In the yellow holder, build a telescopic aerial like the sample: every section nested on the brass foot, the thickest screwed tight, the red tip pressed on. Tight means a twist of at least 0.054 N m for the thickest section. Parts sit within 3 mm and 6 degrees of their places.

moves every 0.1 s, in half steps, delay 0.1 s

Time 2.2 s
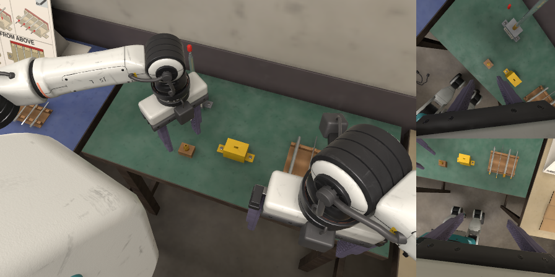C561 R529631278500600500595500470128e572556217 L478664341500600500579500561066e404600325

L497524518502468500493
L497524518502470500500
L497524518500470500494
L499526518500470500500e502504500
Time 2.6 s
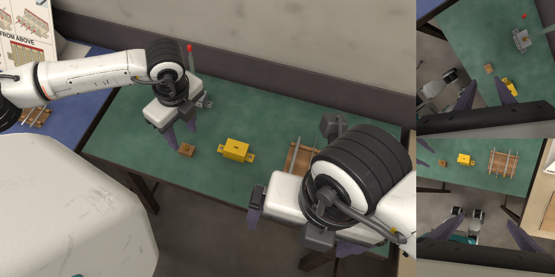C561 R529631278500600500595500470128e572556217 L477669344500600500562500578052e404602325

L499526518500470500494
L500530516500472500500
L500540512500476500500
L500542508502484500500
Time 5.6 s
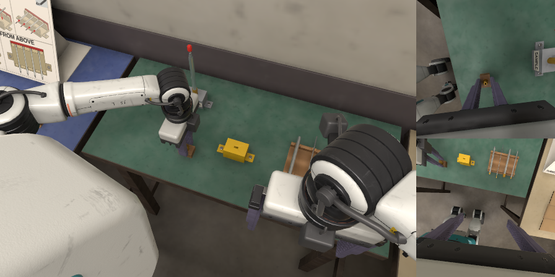C561 R529631278500600500595500470128e572556217 L477693350500600500534500594027e406614326

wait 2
L500500498
L500502496
hold
L500500500
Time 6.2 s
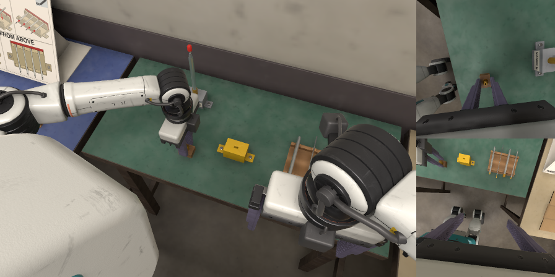C561 R529631278500600500595500470128e572556217 L477694350500600500534500594027e406614326

L500500500500500500495
hold
L500500500500500500495
hold
L500500500500500500495
hold
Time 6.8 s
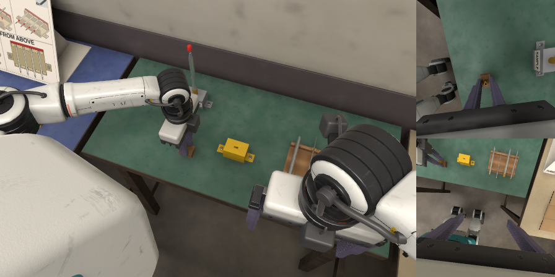C561 R529631278500600500595500470128e572556217 L477694350500600500534500594022e406614326

L500500500500500500495
hold
L500500500500500500495
hold
L500500500500500500495
hold
L500500500500500500504
hold
L500498500
L500494500
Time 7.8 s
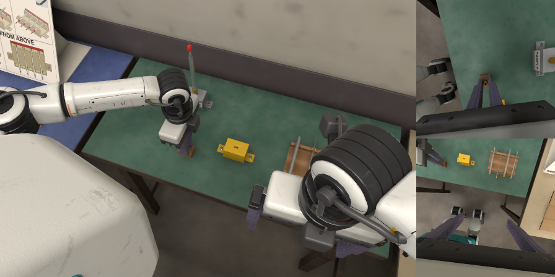C561 R529631278500600500595500470128e572556217 L477694350500600500534500594015e406614326

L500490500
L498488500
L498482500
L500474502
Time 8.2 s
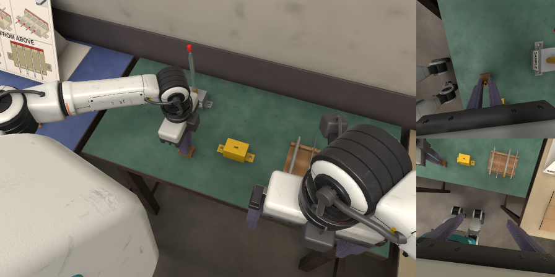C561 R529631278500600500595500470128e572556217 L476692350500600500535500594015e406613326

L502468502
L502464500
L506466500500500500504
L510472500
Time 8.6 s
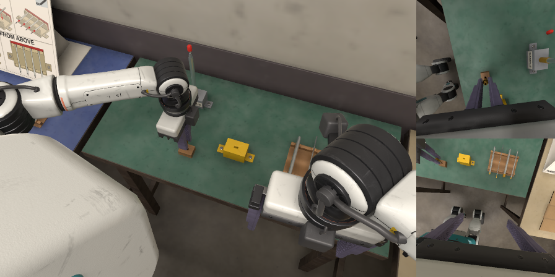C561 R529631278500600500595500470128e572556217 L477685350500600500534500594016e406610326

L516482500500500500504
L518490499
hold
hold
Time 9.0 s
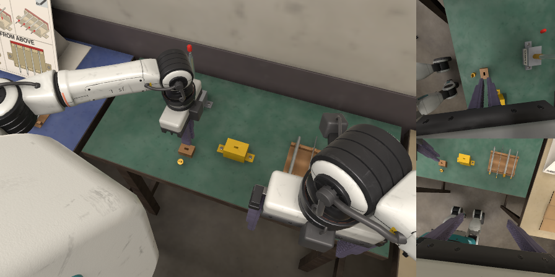C561 R529631278500600500595500470128e572556217 L480681350500600500534500594010e408608326

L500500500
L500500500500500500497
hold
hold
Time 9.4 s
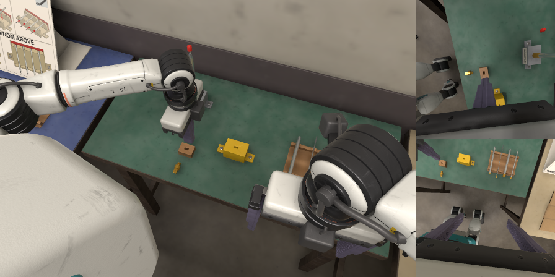C561 R529631278500600500595500470128e572556217 L480681350500600500534500594000e409608326

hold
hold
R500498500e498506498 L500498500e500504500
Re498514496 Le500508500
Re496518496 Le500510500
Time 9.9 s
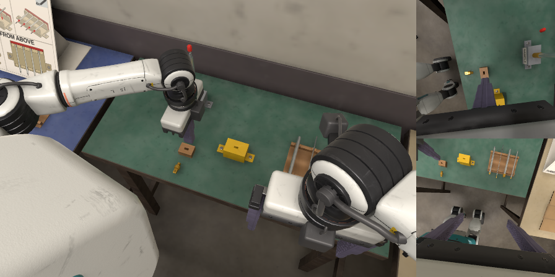C561 R529631278500600500595500470128e572556216 L480681350500600500534500594000e409608326

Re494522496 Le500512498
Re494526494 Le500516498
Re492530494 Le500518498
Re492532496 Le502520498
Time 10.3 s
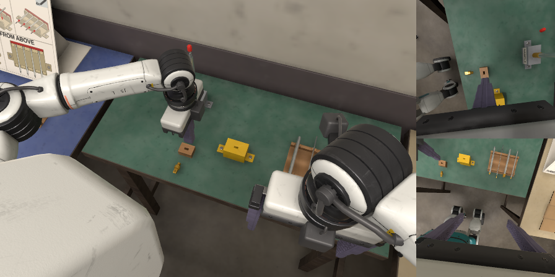C561 R529631278500600500595500470128e571561215 L480680350500600500534500594000e409611325

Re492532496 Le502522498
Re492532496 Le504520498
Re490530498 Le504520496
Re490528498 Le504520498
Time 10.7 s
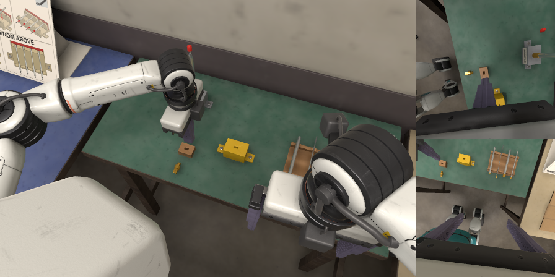C561 R529631278500600500595500470128e569568214 L480680350500600500534500594000e409616325

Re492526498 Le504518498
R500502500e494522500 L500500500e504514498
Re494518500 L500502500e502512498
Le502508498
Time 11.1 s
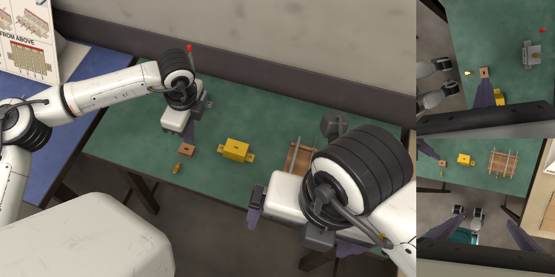C561 R529631278500600500595500470128e568574214 L480680350500600500534500594000e409620324

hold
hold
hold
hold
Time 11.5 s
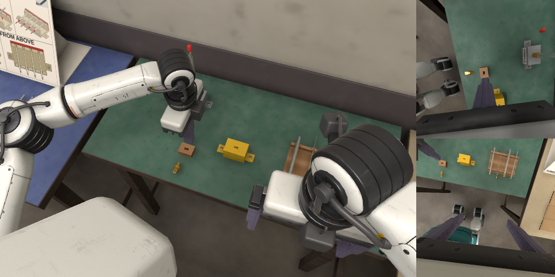C561 R529631278500600500595500470128e567576214 L480680350500600500534500594000e409620324

L500502498500502500532
L498502498500506500500
L498502498500510500500
L498502496500514500500
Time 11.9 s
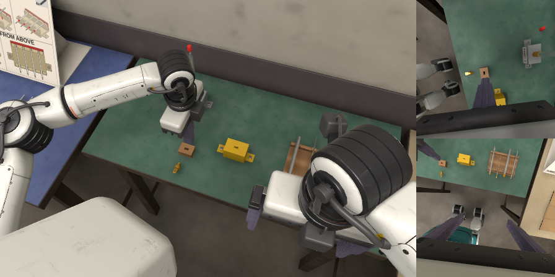C561 R529631278500600500595500470128e567576214 L480681349500600500537500593000e409621324

L496502494500518500500
L494502494500522500500
L494504494500526500500
L494504494500528500500
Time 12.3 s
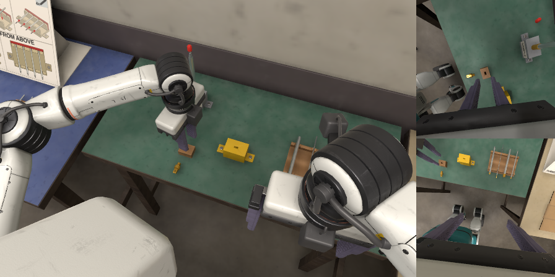C561 R529631278500600500595500470128e567576214 L479681348500600500551500586032e408621324

L496504494500530500500
L494506494500530500500
L494506494500530500500
L494504492500530500500
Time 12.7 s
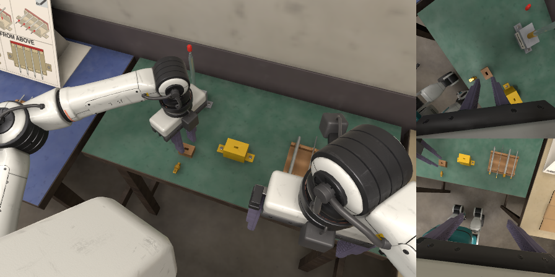C561 R529631278500600500595500470128e567576214 L477682347500600500569500572032e406622324

L496504492500528500500
L496504492500528500500
L494506492498530502500
L494506492498530502500
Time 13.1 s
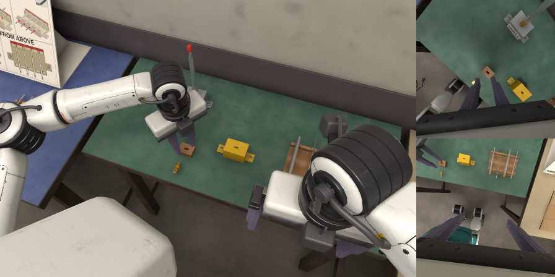C561 R529631278500600500595500470128e567576214 L476683345500600500584500554032e404623325

L494506492500528500500
L494504492500528500500
L494504492500530500500
L496504492500530500500
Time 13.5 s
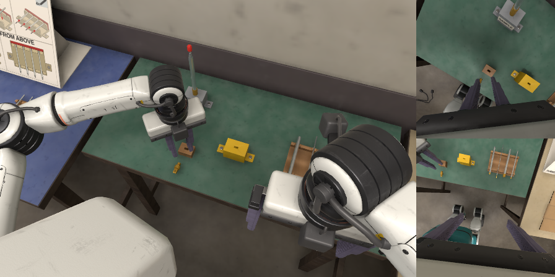C561 R529631278500600500595500470128e567576214 L475684343500600500594500534032e403624325

L496504492500530500500
L494504494500530500500
L494504494500528500500
L494506492500528500500
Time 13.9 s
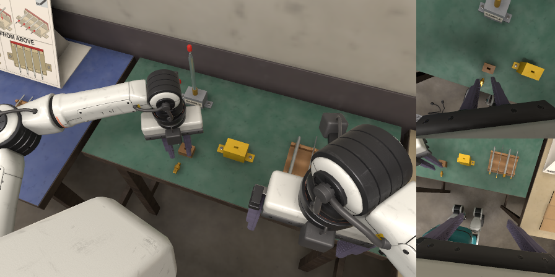C561 R529631278500600500595500470128e567576214 L473685341500600500599500511032e401625325

L494506492500530500500
L494504492500530500500
L494504492500528500500
L494506492500528500500
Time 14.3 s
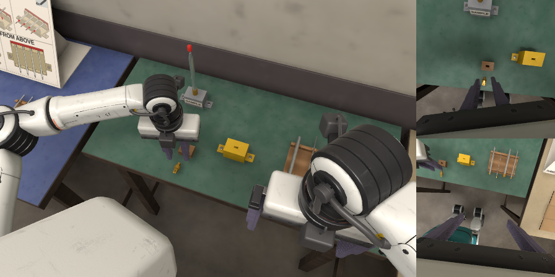C561 R529631278500600500595500470128e567576214 L472686340500600501599500488032e399626325

L496506494500528500500
L496508494500526500500
L496516494500522500500
L496522498500516500500
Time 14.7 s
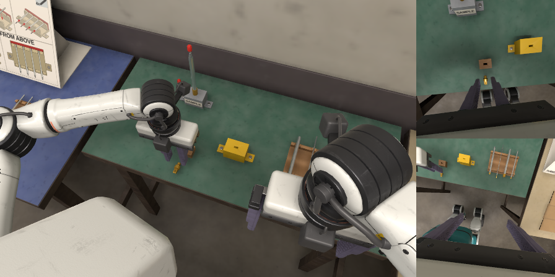C561 R529631278500600500595500470128e567576214 L471688338500600501595500468032e397627325

L498524498500510502500
L500524498500506502500
L500524498500504500500
L498522498
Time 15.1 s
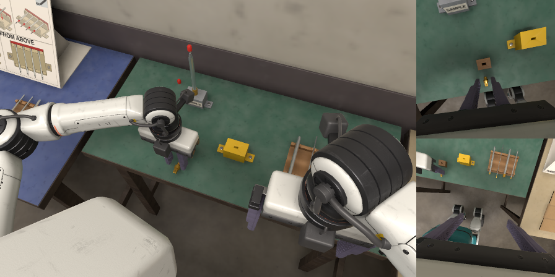C561 R529631278500600500595500470128e567576214 L471693338500600501592501460032e397630325

L498516500
L500508500
hold
hold
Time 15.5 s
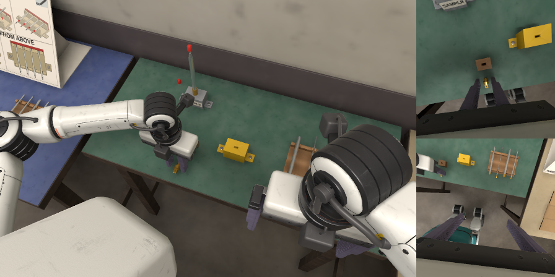C561 R529631278500600500595500470128e567576214 L470696338500600501592500460032e396632325

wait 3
L500502502
L500504502500500500497
L500506500
L500506498
L500506498
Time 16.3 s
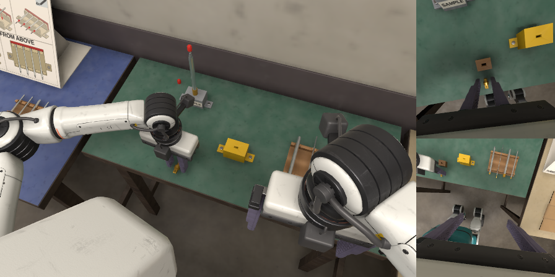C561 R529631278500600500595500470128e567576214 L470697338500600501592500460029e396632325

L500508500500500500497
L500506500
L502502500
hold
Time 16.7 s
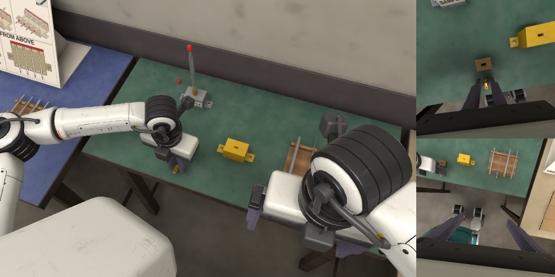C561 R529631278500600500595500470128e567576214 L470699338500600501592500460026e396633325

hold
L500500500500500500497
hold
L500500500500500500497
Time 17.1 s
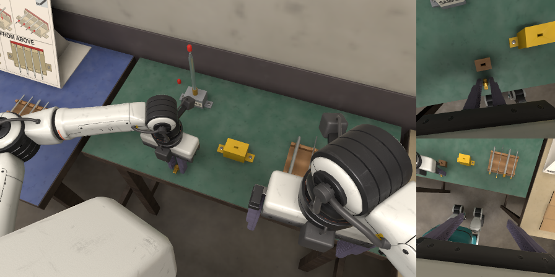C561 R529631278500600500595500470128e567576214 L471699337500600501592500460023e397633325

hold
L500500500500500500497
hold
L500500500500500500497
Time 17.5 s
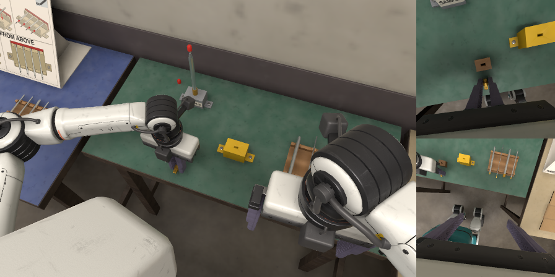C561 R529631278500600500595500470128e567576214 L471699337500600501592500460017e397633325

hold
L500500500500500500497
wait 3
L500500500500500500494
hold
L500500500500500500494
L498498500
L498494500
L498490502
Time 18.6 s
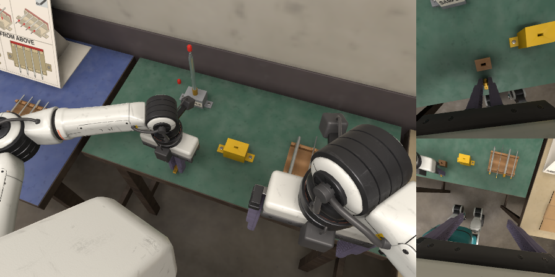C561 R529631278500600500595500470128e567576214 L470698337500600501592500460015e396633325

L500490500
L500490498
hold
L500496500
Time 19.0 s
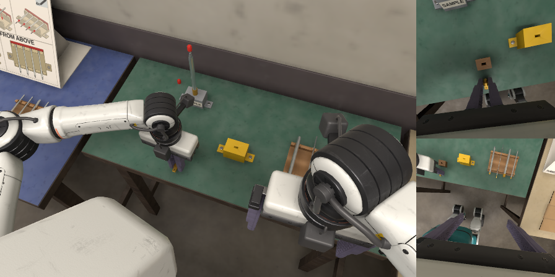C561 R529631278500600500595500470128e567576214 L470696337500600501592500460015e396632325

hold
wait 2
L502498500
L502496500502500498500
L502492502504500498500
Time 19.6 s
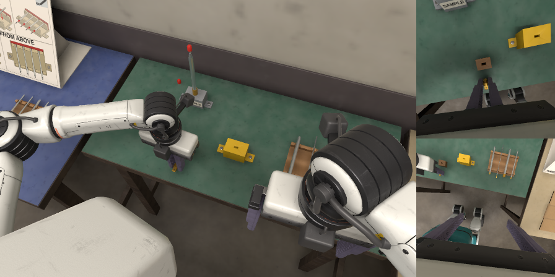C561 R529631278500600500595500470128e567576214 L470696337500600501592500460015e397631325

L504490504508498498500
L506486504510498498500
L506480504512500496500e490480496
L508478506516500494500
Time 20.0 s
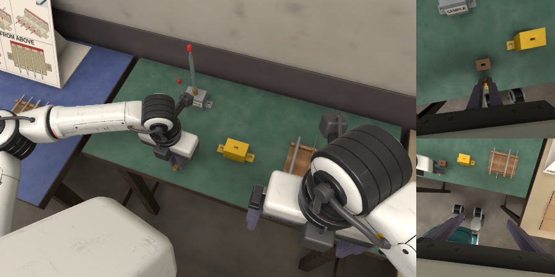C561 R529631278500600500595500470128e567576214 L471694338502600506592501461015e396630325

L510478506518498495500
L512480508518498495500
L514482508520498493500
L516484506520498491500
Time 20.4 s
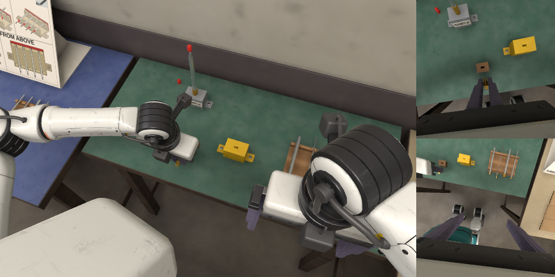C561 R529631278500600500595500470128e567576214 L473689339506598519593502462015e395626324

L518488507520500493500
L520492509520500493500
L524494509522498493500
L524494507522498493500
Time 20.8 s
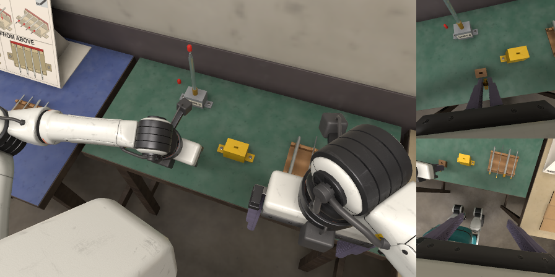C561 R529631278500600500595500470128e567576214 L477686341511593534593503463015e395624324

L522496507520498493500
L522496507520498491500
L524496507520498491500
L522494507520500493500
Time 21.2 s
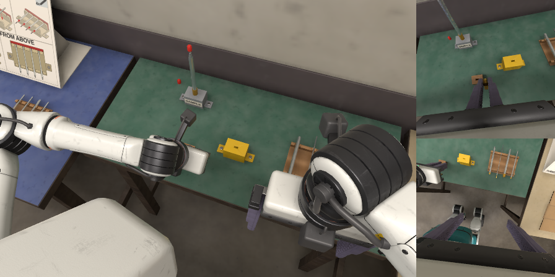C561 R529631278500600500595500470128e567576214 L483685343515586549594503465015e399623324

L520494507522500493500
L520494507522498493500
L522494505520498493500
L522494507520498493500
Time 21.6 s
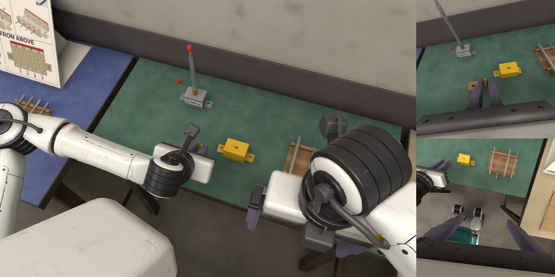C561 R529631278500600500595500470128e567576214 L488684345519576562594504467015e404623325

L522494507520498493500
L522494507522498493500
L522494505522498493500
L522496505520498493500
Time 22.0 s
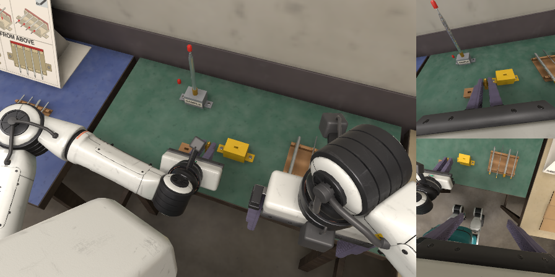C561 R529631278500600500595500470128e567576214 L493683346521564574595504469015e410624324

L522494505520500493500
L520494507522500493500
L520496505522498493500e540496493
L520494505520498493500e542480489
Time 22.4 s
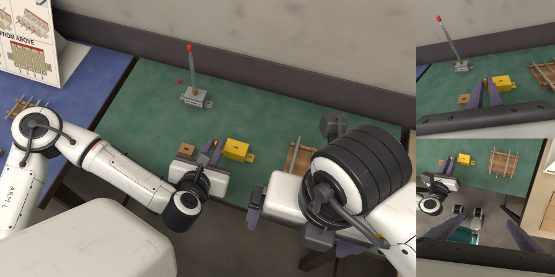C561 R529631278500600500595500470128e567576214 L498681348524550583595504470015e417626324

L520492505520498493500e546476485
L522494503520498493500e548478483
L524492503520498493500e553482478
L522492503520498493500e549486479
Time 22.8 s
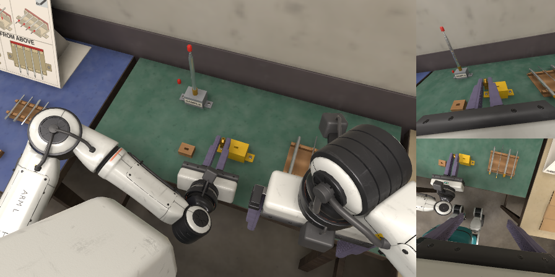C561 R529631278500600500595500470128e567576214 L502680349525535590596503473015e428621320

L520492503520498493500e551488475
L520496503520498493500e553492472
L518498505520500493500
L516502504520500493500
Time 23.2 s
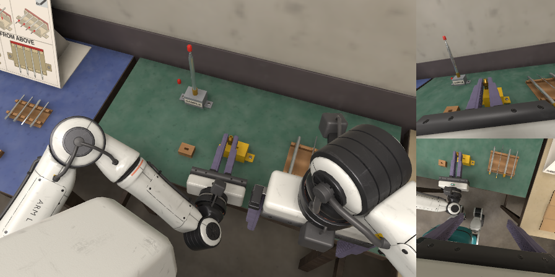C561 R529631278500600500595500470128e567576214 L507679350525519595597502475015e439619315

L514508500518498493500
L510510498514498496500
L506512498512500498500
L502512500510500498500
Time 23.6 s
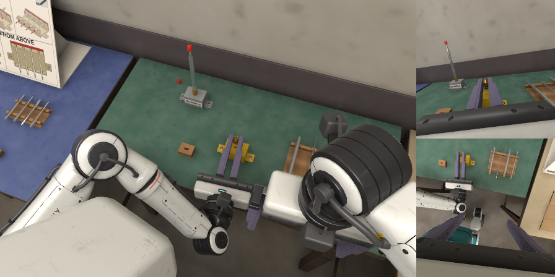C561 R529631278500600500595500470128e567576214 L510680350524505597597501476015e446625312

L502512500508500498500
L500508500
L500504498502500498500
hold
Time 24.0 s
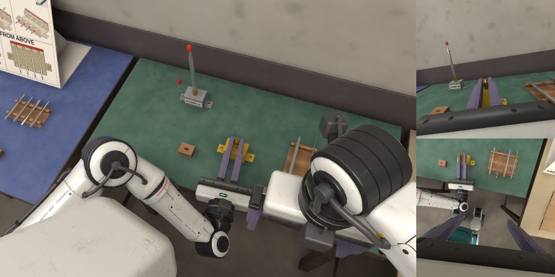C561 R529631278500600500595500470128e567576214 L511682350524499597597501476015e449629311

L500500500
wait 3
L500502500
L500504498
L500506498
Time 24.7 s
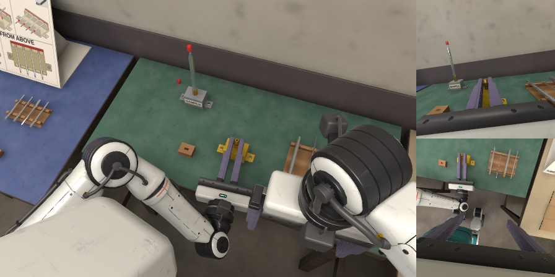C561 R529631278500600500595500470128e567576214 L511683350524498597597500476015e449629311

L500506498
L498504500
L498502500
hold
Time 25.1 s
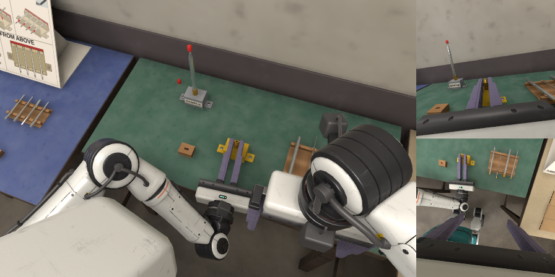C561 R529631278500600500595500470128e567576214 L511684350524498597597500476015e450630310

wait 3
L502502500
hold
L500502500
L500504500
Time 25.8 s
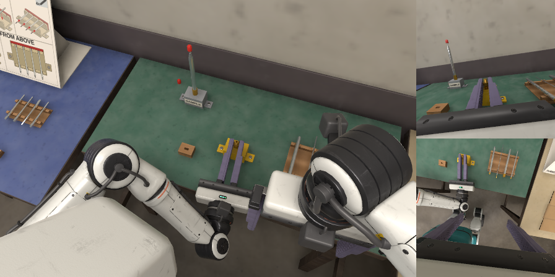C561 R529631278500600500595500470128e567576214 L511684350524498597597500476015e450630310

L500508500
L500508500
hold
L500502500
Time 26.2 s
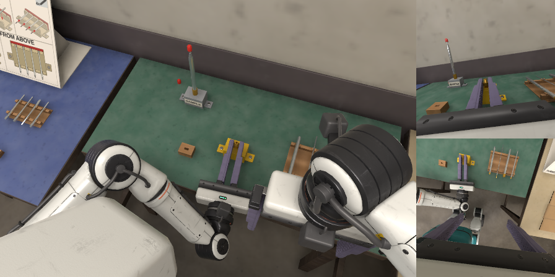C561 R529631278500600500595500470128e567576214 L511686350524498597597500476015e450631310

hold
hold
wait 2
L498500500500498500517
hold
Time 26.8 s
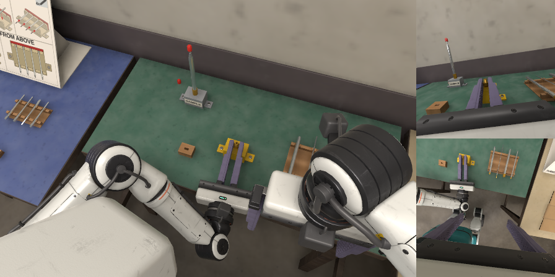C561 R529631278500600500595500470128e567576214 L511686350524498597597500476015e450632310

hold
hold
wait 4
L502498502
L502494502
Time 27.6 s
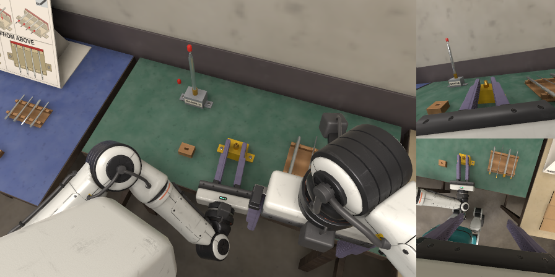C561 R529631278500600500595500470128e567576214 L510686350523498597597500477032e450632310

L500486500
L498478498
L498474500
L498470502498500502500
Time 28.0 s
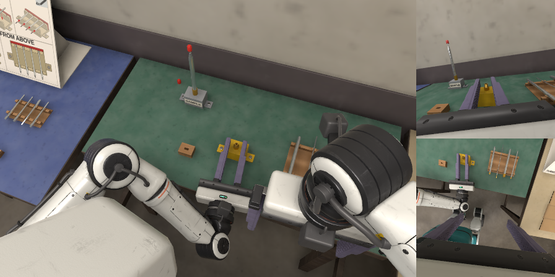C561 R529631278500600500595500470128e567576214 L511683350524498597597501476032e450629310

L494468502496502502500
L488466504492502502500
L480472511486500504500
L476476513482500505500
